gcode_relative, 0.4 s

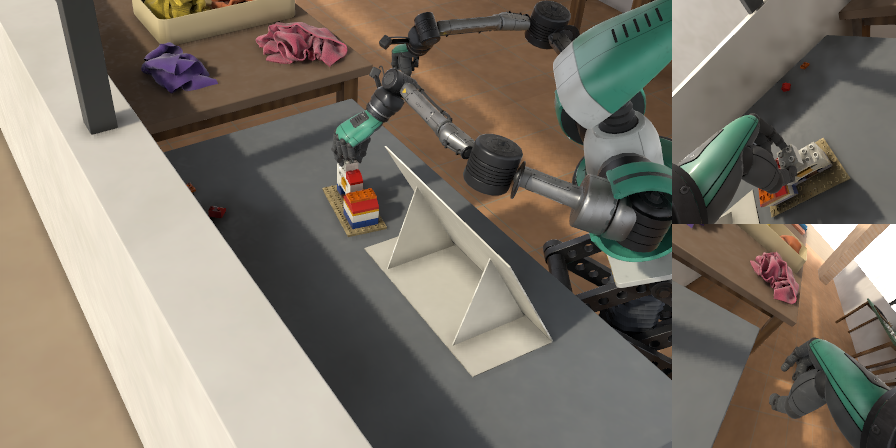R 545 -473 136, -1 0 -100, 38 -92 0, 24, tips 15 20 125, 16 74 125, 6 43 74, -10 40 66, -21 39 60. L 663 -122 121, 2 -4 -100, -92 -38 0, 15, tips 15 -26 124, 15 -66 125, 7 -45 63, -10 -42 56, -22 -41 51. Base. Camera 595 1436 1189, 5 -78 -63, -100 -7 0

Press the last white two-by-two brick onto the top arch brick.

T2 G91 G1 X-0.4 Y1.5 Z-6.9 A0.0 B0.0 C0.0 S0.6
